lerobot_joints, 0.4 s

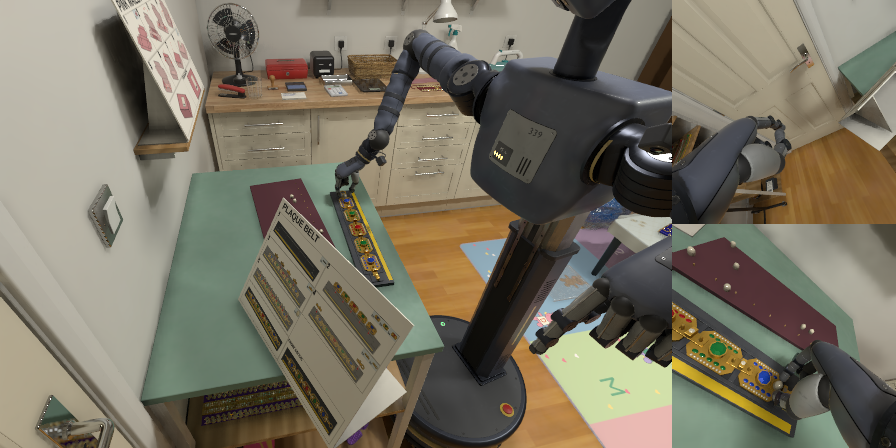R joints 45 102 -104 121 -14 -26 108, 294 -470 36, 0 0 -100, 98 -17 0, 4, tips 15 36 124, 15 66 125, 6 45 63, -10 43 56, -22 42 51. L joints 69 95 -36 127 91 -84 34, 397 384 414, 0 0 -100, -100 0 0, 0, tips 33 -78 94, 28 -110 122, 5 -40 64, -10 -38 59, -22 -37 55. Torso joints 773. Base. Camera 729 474 718, -31 -72 -62, -93 37 3
{"right_j1.pos": 44.7, "right_j2.pos": 101.9, "right_j3.pos": -104.2, "right_j4.pos": 121.4, "right_j5.pos": -13.7, "right_j6.pos": -26.4, "right_j7.pos": 107.8, "right_grip.pos": 5, "right_thumb_x.pos": 15.3, "right_thumb_y.pos": 36.1, "right_thumb_z.pos": 124.0, "right_index_x.pos": 15.4, "right_index_y.pos": 65.9, "right_index_z.pos": 125.2, "right_middle_x.pos": 6.4, "right_middle_y.pos": 45.1, "right_middle_z.pos": 63.0, "right_ring_x.pos": -10.2, "right_ring_y.pos": 43.3, "right_ring_z.pos": 55.8, "right_little_x.pos": -22.0, "right_little_y.pos": 41.5, "right_little_z.pos": 51.2, "left_j1.pos": 68.7, "left_j2.pos": 95.2, "left_j3.pos": -36.4, "left_j4.pos": 127.0, "left_j5.pos": 90.6, "left_j6.pos": -83.6, "left_j7.pos": 33.9, "left_grip.pos": 0, "left_thumb_x.pos": 32.7, "left_thumb_y.pos": -78.3, "left_thumb_z.pos": 94.5, "left_index_x.pos": 28.4, "left_index_y.pos": -109.7, "left_index_z.pos": 121.5, "left_middle_x.pos": 5.4, "left_middle_y.pos": -40.0, "left_middle_z.pos": 64.3, "left_ring_x.pos": -9.8, "left_ring_y.pos": -37.9, "left_ring_z.pos": 58.5, "left_little_x.pos": -22.2, "left_little_y.pos": -37.2, "left_little_z.pos": 54.6, "t1.pos": 773.2, "forward.pos": 0.0, "left.pos": 0.0, "turn_left.pos": 0.0}

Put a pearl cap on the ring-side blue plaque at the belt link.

{"right_j1.pos": 44.7, "right_j2.pos": 101.9, "right_j3.pos": -104.2, "right_j4.pos": 121.4, "right_j5.pos": -13.7, "right_j6.pos": -26.4, "right_j7.pos": 107.8, "right_grip.pos": 11, "right_thumb_x.pos": 15.3, "right_thumb_y.pos": 29.6, "right_thumb_z.pos": 124.0, "right_index_x.pos": 15.4, "right_index_y.pos": 65.3, "right_index_z.pos": 125.2, "right_middle_x.pos": 6.4, "right_middle_y.pos": 44.9, "right_middle_z.pos": 69.3, "right_ring_x.pos": -10.1, "right_ring_y.pos": 41.3, "right_ring_z.pos": 63.0, "right_little_x.pos": -21.5, "right_little_y.pos": 39.9, "right_little_z.pos": 55.8, "left_j1.pos": 68.7, "left_j2.pos": 95.2, "left_j3.pos": -36.4, "left_j4.pos": 127.0, "left_j5.pos": 90.6, "left_j6.pos": -83.6, "left_j7.pos": 33.9, "left_grip.pos": 0, "left_thumb_x.pos": 33.1, "left_thumb_y.pos": -77.8, "left_thumb_z.pos": 94.5, "left_index_x.pos": 28.3, "left_index_y.pos": -108.9, "left_index_z.pos": 121.6, "left_middle_x.pos": 5.7, "left_middle_y.pos": -40.0, "left_middle_z.pos": 64.6, "left_ring_x.pos": -9.9, "left_ring_y.pos": -38.0, "left_ring_z.pos": 58.5, "left_little_x.pos": -21.7, "left_little_y.pos": -37.3, "left_little_z.pos": 55.4, "t1.pos": 773.2, "forward.pos": -0.1, "left.pos": -0.1, "turn_left.pos": 0.0}
